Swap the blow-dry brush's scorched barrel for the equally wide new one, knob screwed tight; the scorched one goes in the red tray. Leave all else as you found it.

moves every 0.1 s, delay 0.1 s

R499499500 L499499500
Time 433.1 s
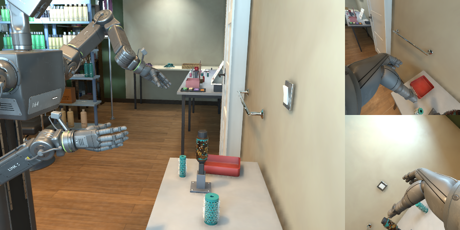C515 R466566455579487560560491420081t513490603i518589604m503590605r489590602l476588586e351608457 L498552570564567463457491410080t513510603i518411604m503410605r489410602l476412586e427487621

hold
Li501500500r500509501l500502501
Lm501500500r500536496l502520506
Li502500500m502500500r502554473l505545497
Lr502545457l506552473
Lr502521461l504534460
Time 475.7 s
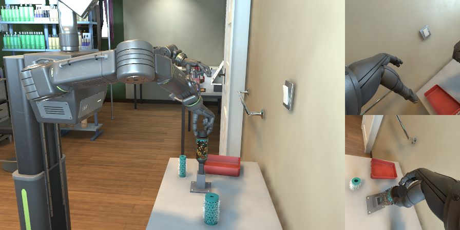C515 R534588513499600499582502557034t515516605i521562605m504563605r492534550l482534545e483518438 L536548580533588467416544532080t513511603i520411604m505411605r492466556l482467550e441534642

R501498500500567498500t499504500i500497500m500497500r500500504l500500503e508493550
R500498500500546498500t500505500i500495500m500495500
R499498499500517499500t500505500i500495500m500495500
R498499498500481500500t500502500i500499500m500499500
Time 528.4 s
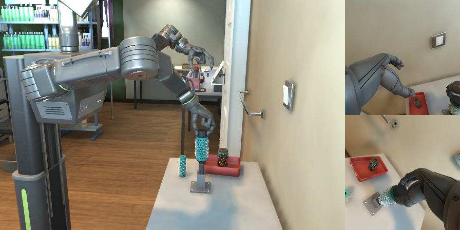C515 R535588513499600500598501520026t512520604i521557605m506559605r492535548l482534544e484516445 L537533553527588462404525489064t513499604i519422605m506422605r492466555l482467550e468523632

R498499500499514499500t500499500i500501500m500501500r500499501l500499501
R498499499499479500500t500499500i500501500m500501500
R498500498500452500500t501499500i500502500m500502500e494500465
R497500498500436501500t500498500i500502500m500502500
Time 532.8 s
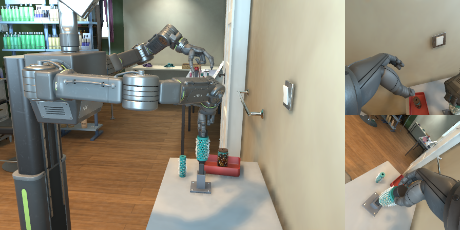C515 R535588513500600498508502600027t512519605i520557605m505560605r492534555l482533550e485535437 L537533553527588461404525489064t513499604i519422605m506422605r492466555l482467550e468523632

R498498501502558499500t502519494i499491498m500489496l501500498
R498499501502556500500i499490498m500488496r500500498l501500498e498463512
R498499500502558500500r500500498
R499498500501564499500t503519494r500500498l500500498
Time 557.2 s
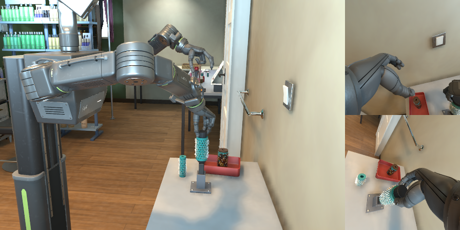C515 R534588513499600498570502571033t511516604i520561605m505563604r492534551l482533546e483521435 L537532553527588461404525489064t513499604i519422605m506422605r492466555l482467550e469524632

R499499499502436501500r500500502l500500501
R498499499503438500500t501504500i500497500m500498500r499500503l500500503
R497499500503456500500t501505500i500495500m500495500
R497499500502483500500m500495500
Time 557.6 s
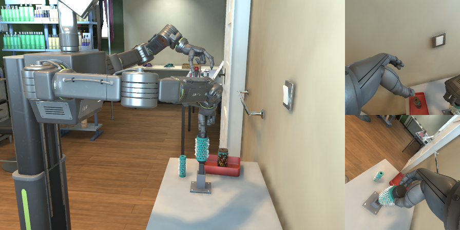C515 R535588513500600499498501600033t512516604i520561605m505562605r492534554l482533548e485536439 L537533553527588462404525489064t513499604i519422605m506422605r492466555l482467550e469524632

R498499500500519500500t500501500i500498500m500498500e497491487 Le501499499
R499500499499546500500t500509498i499497499m500498499r500500499
R499499498499561499500t501517496i499494499m500495498r500500497l501500498
R498499500501564499500t503522494i498491498m500492497e491439490
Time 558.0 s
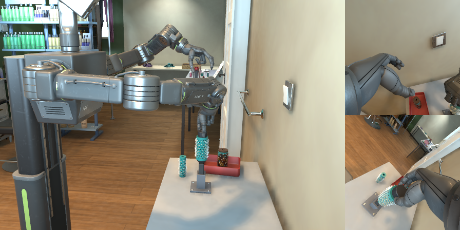C515 R535588513500600499494501600029t512517605i520558605m505559605r491534556l482533550e485536438 L537533554527588461404525489064t513499604i519422605m506422605r492466555l482467550e469524632

R497499501502561499500i499490497e493435507
R497499501502556500500t504521494i498488497m500490497r500500498l501500498e496454513
R497499501501556500500r500500498e501484513
R499499500501560499500r500500498l500500498
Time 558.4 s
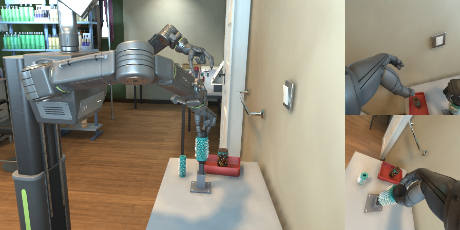C515 R535588513499600499567501574025t511520604i520558605m505558605r491533553l482533547e482517437 L537532553527588461404525489064t513499604i519422605m506422605r492466555l482467550e468524632

R500498499500566498500r500500498l500500498
R501498499500570498500e510499544
R500498500500564498500t503514497i499493498m500494498e508494550
R499498501499543498500t501503500i500498500m500498500r500500501l500500501
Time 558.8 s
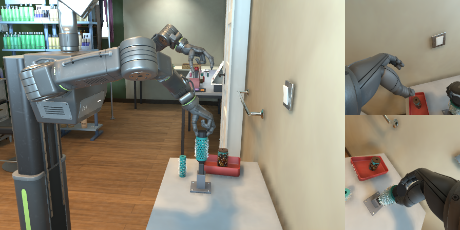C515 R535588513499600500598501521025t511520604i520558605m505558605r492533551l482533545e484516445 L537533553527588462404525489064t513499604i519422605m506422605r492466555l482467550e469524632

R498498501499513499500t500499500i500501500m500501500
R498499499499478500500t500499500i500502500m500501500
R498499498500452500500t501498500i500502500m500502500e494501465
R498499498500437500500t501498500i500502500m500502500
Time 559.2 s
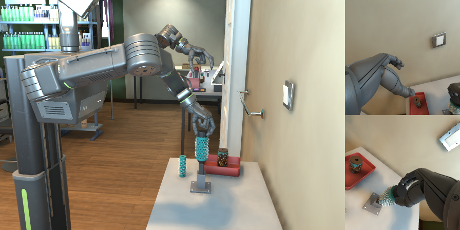C515 R535588514500600500599500484029t510518605i520560606m505560605r492533551l482533546e485515451 L537533554527588461404525489064t513499604i519422605m506422605r492466555l482467550e469524632

R497499498500432500500t500497500i500502500m500503500
R498499499501434500500i500502500m500501500
R500498499501439500500t501499500r500500501l500500501
R501498500502441499500r500500502
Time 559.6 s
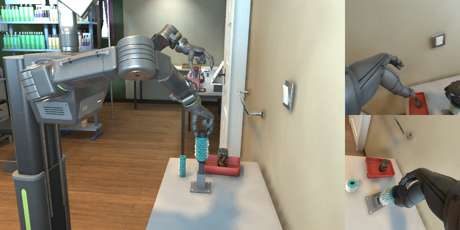C515 R534588513499600498584502555034t511516605i520562606m505563606r492533551l482533546e483516439 L537532553527588461404525489064t513499604i519422605m506422605r492466555l482467550e469524632

R501498499502441499500l500500501
R499499499502437500500t501500500m500501500r500500502l500500501
R498499498502433500500l500500501
R497499499502441500500t501506500i500494500m500494500r500501502l501500503
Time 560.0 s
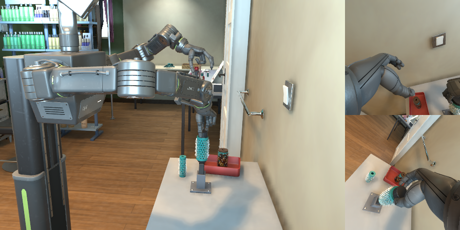C515 R535588513500600498530502595035t512516605i520563606m505562606r492533553l482533547e484531435 L537532553527588461404525489064t513499604i519422605m506422605r492466555l482467550e469524632

R497499500502463500500m500494500
Ri500494500m500494500
Rt500504499i499498499m500498499
Rt500512497i499495498m500495497r500500499l500500499
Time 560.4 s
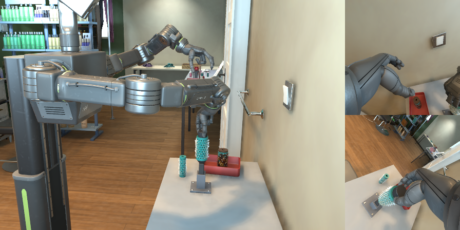C515 R535588513500600500479500598028t513518605i520558606m505559606r492534555l482533550e486539443 L537533554527588461404525489064t513499604i519422605m506422605r492466555l482467550e468524632

Rt501520494i499492497m500492496r500500497l500500498
Rt501522493i499490497m500490496
Rt501521494m500489497l501500498
Rr500500498l501500498
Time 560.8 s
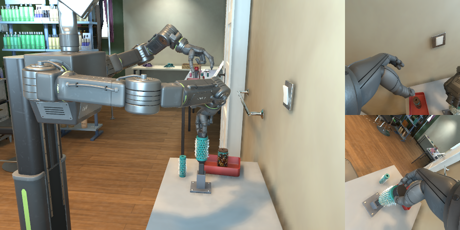C515 R535588513500600500479500598025t513520604i520557605m505559605r492534553l482533548e486540443 L537533553527588462404525489064t513499604i519422605m506422605r492466555l482467550e469524632

Rt500520494r500500498
Rm499489496r500500498l500500498
hold
Rr500500498l500500498
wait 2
